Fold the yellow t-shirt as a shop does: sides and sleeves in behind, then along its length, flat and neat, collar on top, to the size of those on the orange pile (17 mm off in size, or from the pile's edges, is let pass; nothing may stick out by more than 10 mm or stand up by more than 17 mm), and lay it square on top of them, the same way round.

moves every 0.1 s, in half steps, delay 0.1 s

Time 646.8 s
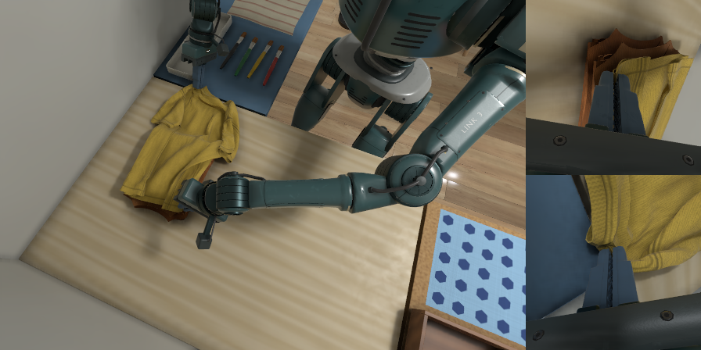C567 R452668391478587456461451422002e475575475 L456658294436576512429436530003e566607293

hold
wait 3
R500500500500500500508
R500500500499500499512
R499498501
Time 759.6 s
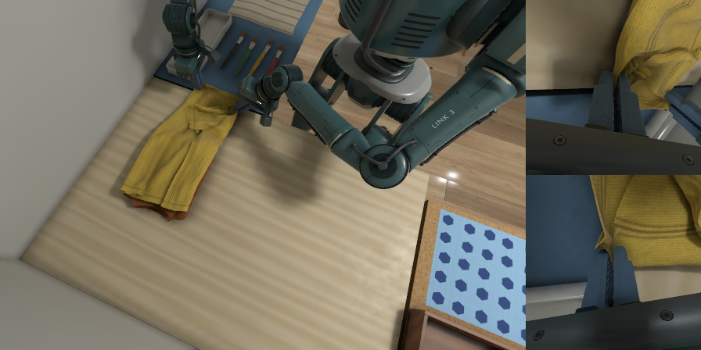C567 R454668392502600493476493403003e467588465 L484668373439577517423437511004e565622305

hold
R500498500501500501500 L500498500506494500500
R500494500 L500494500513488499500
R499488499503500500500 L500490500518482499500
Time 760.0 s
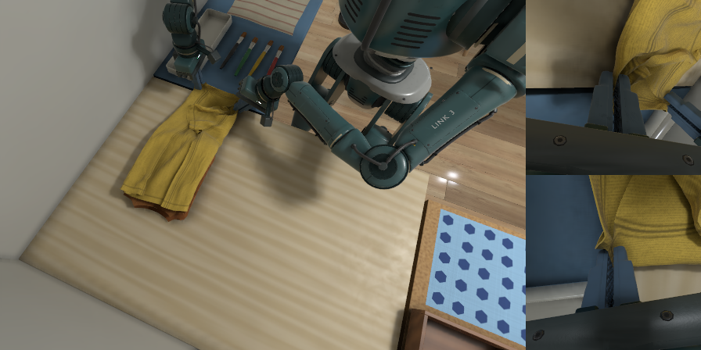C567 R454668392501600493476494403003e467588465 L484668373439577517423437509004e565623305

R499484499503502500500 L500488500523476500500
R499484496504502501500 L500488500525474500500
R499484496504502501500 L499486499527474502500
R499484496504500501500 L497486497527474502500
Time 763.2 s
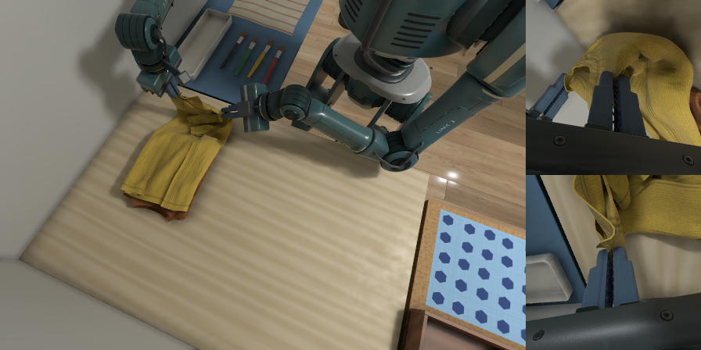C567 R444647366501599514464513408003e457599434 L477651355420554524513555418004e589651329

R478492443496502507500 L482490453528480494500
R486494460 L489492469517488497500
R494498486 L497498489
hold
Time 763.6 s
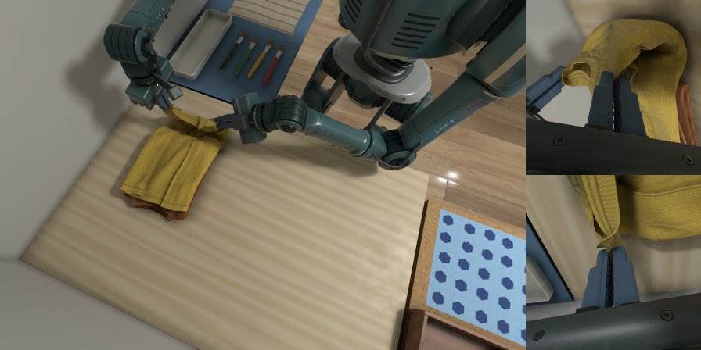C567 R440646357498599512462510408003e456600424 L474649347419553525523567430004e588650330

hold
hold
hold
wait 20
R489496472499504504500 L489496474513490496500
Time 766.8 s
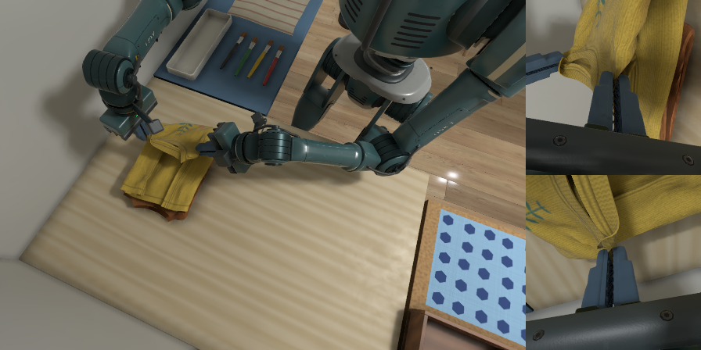C567 R431644331485599501456495410003e458599404 L465646323419553524540581457004e579644323

R494498486
L500500500500500500500
hold
hold
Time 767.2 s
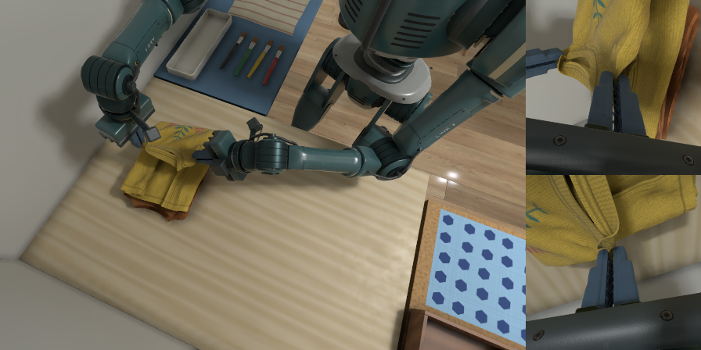C567 R430644328483598499456491411003e458599401 L464646320419553524541582460004e578642320

hold
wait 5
R490506470496502504500 L492504472506496497500
R480514443491504508500 L482508445511494497500
R476518431489504511500 L478512432514492497500
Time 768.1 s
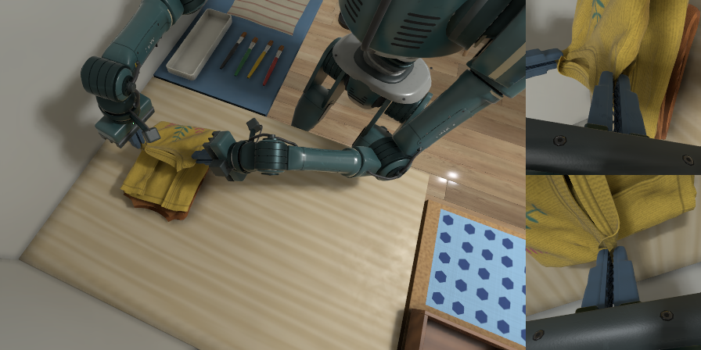C567 R429644327483598499456491411003e459599399 L464646320419553524542582460004e578642319

R478518438487504510500 L478514438513490496500
R480518446489504508500 L482514448513492496500
R483518457490502507500 L485516456510494496500
R487516467493500504500 L489516466507494499500
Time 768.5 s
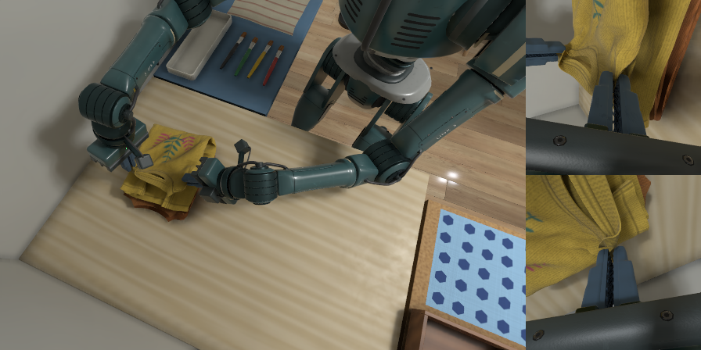C567 R424648313476597491454481414003e463599388 L459649306419553525547584472004e573637314

R492512480494500503500 L492510480504496499500
R496506490 L497506492
hold
hold
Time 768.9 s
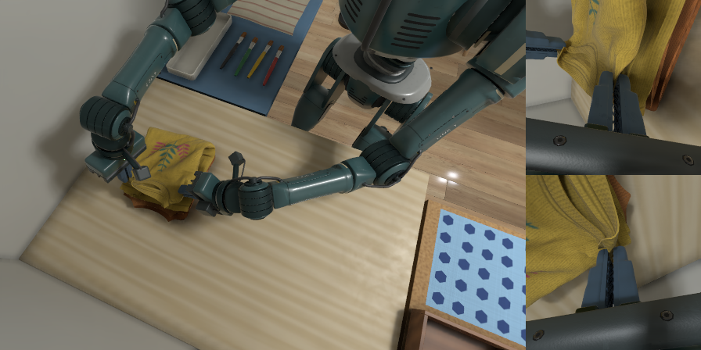C567 R423651308474596488454476415003e465599384 L457651300419553525548584476004e571634313

hold
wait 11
R500500497499502501500 L499500496
R499500496 L499500493
R499502493496500501500 L499498490503498500500
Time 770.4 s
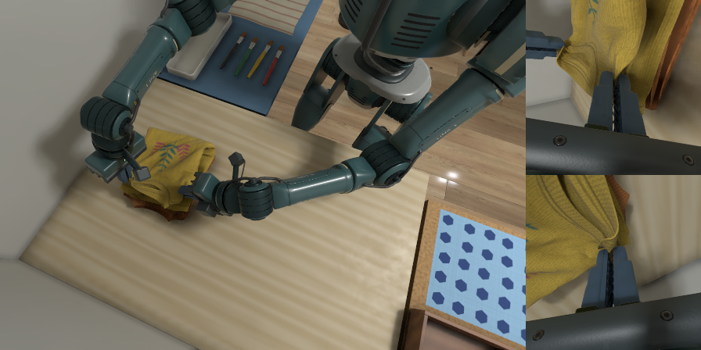C567 R423651308473595487453476415003e465599384 L457652300419553524548584476004e571634313

R499502493494500503500 L499498487
R499502493494500503500 L497498486503498500500
R499500493494500503500 L499498487
R499500493494500503500 L497498489500498500500
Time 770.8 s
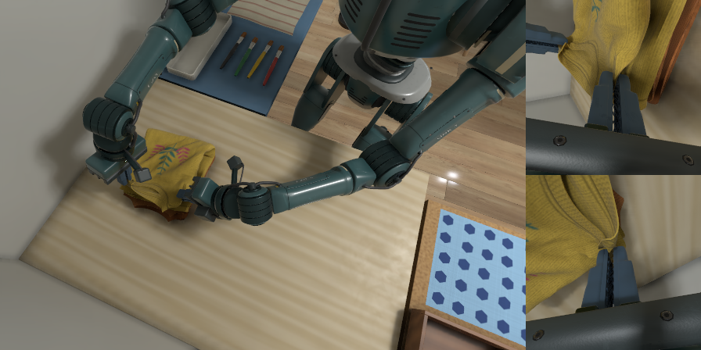C567 R422651306472595484454472416003e465600385 L456651297419553525549585479004e570633312

R499502493 L499498490500498500500
R499502496497500503500 L499500493
L500500494501498499500
hold
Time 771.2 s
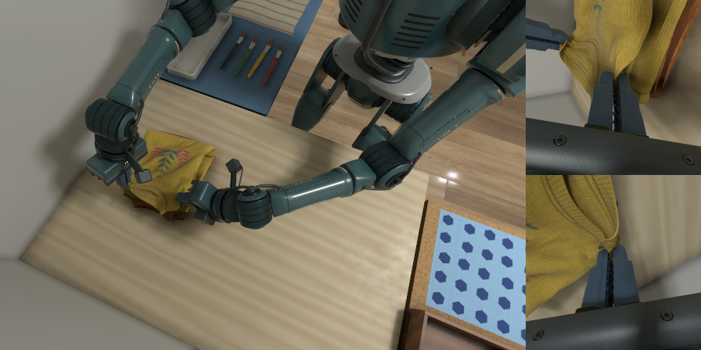C567 R422651305470594482454469417003e465600385 L456651296419553524549585479004e570632311

hold
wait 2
R499502499 L500502500
R500504497 L500504500503500500500
R499508496499500501500 L500508500
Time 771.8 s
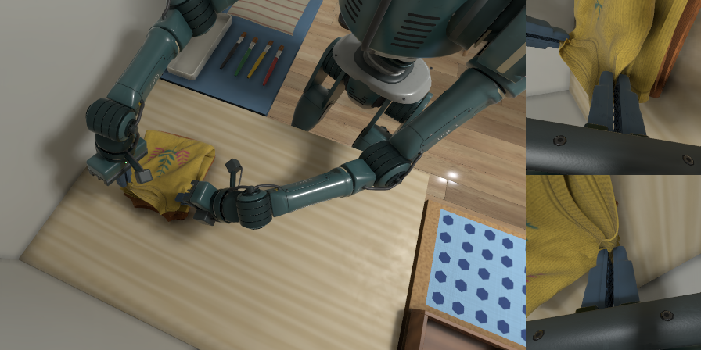C567 R422651305470594482454469417003e465600385 L456651295419553524549585480004e570632311

R499510496496500501500 L501508499503498500500
R499510496 L501510501504498499500
R499510496 L501510501504498499500
R499510496499500501500 L500508500504498499500
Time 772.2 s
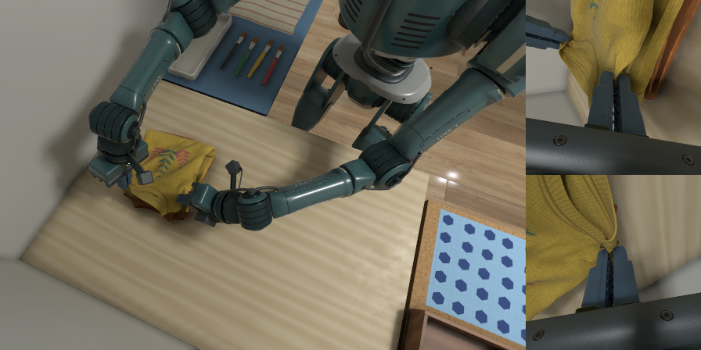C567 R422653304470593480454467417003e465601385 L456653296419553524550585483004e570632311

R497508497497500503500 L501508499
R499504499
R499504499 L500504500
hold
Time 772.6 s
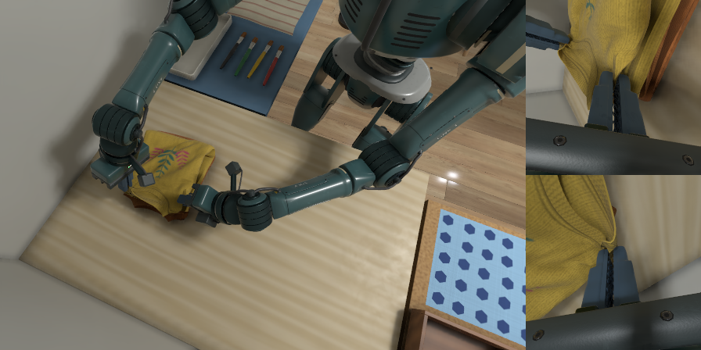C567 R422655303469593479455466418003e466602385 L456654295419553525550585484004e570632312

hold
hold
R500500500500500500510
R500498497500500500512
R497496494
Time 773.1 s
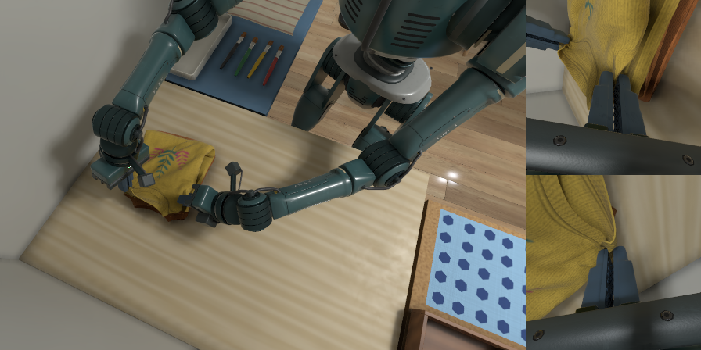C567 R422655303469593479455466418008e466602385 L456654295419553525550585484004e570632312

R497494492
hold
hold
hold
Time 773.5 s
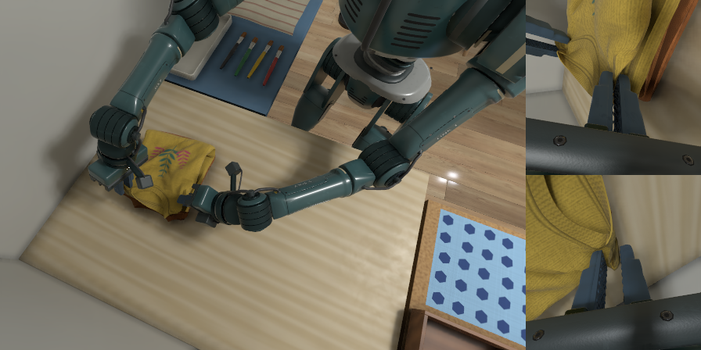C567 R421654302469593479455466418015e467601384 L456654295419553525550585484004e570632312

hold
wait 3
R499500496
R499500493497500500500
R497500489496498501500
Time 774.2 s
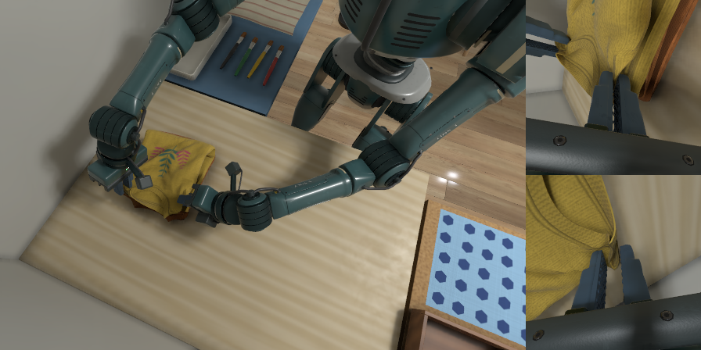C567 R421654302469593479455466418015e467601383 L456654295419553524550585484004e570632312

R497502489
R497500486497500503500
R496498484
R494500486496500501500
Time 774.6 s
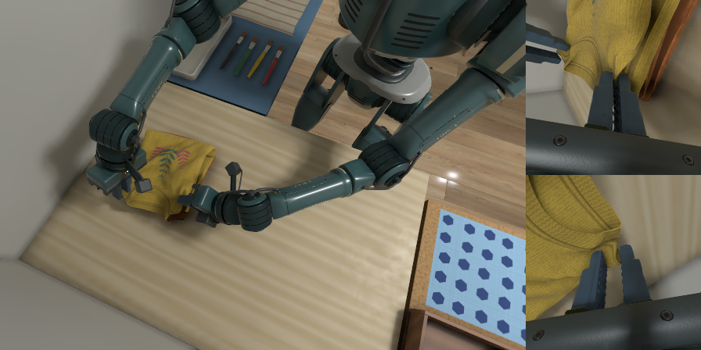C567 R420654299467592476456463418015e468601382 L456654295419553524550585484004e570632312

R496500484494500503500
R494500486494500503500
R494500486497500503500
R496498487497500503500
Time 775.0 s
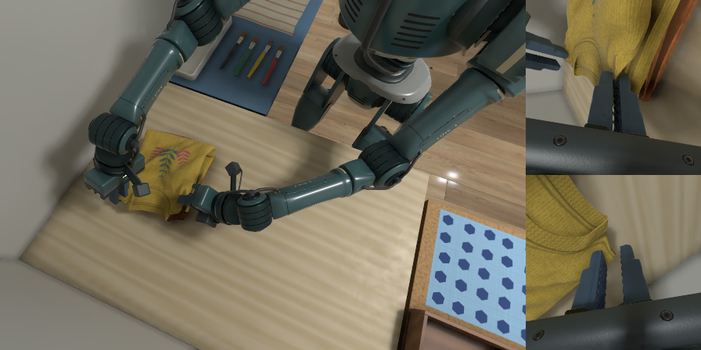C567 R419654296466590474456460419015e469601379 L456654295419553524550585484004e570632312

R497498489
R496498493496500501500
hold
R499500499
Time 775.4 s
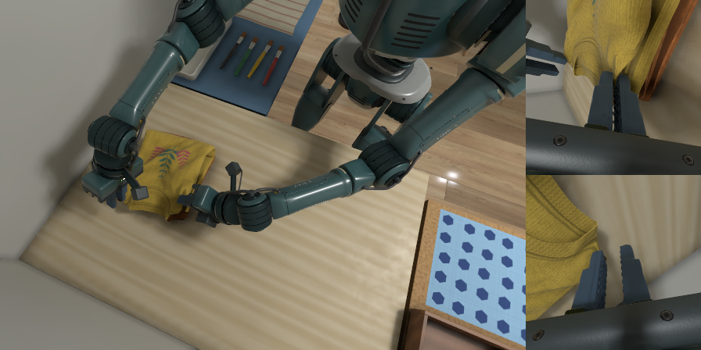C567 R419654294465589471457457420015e470600377 L456654295419553525550585484004e570632312

hold
hold
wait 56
R500494500 L500498500501498499505
R500488500503500500500 L501498501503498500510
